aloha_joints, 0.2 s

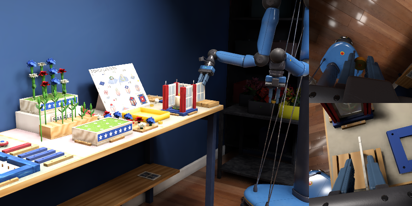R joints 40 1 98 37 -88 107, 472 -370 985, 50 36 -79, 58 -82 0, 27. L joints 27 -2 114 0 -109 30, 387 371 1008, 5 2 -100, 83 -55 3, 23. Torso joints 845. Base. Camera 1514 2176 1425, -27 -94 -21, -96 27 0
[0.470, -0.039, 1.997, 0.004, -1.898, 0.518, 0.25, 0.695, 0.022, 1.707, 0.638, -1.539, 1.873, 0.29, 0.845, 0.000, 0.000, 0.000]

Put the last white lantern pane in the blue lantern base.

[0.470, -0.039, 1.997, 0.004, -1.898, 0.518, 0.00, 0.695, 0.022, 1.707, 0.637, -1.538, 1.873, 0.00, 0.845, 0.000, 0.000, 0.000]
